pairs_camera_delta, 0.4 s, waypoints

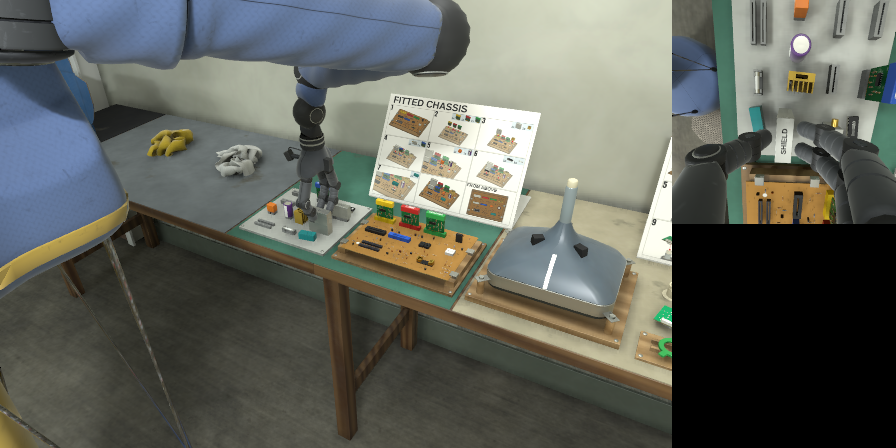R -44 -38 1359, 7 85 53, 55 -47 68, 30, tips 0 -27 177, 15 26 179, -15 25 178. Base. Camera 1520, -6 -85 -53

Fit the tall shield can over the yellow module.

position x=+0 y=+1 z=+0 grip=-11 thumb thumb_x=+0 thumb_y=+5 thumb_z=+0 index index_x=+0 index_y=-6 index_z=+0 middle middle_x=+0 middle_y=-5 middle_z=+0 | base forward=+0 left=+0 turn_left=+0.0
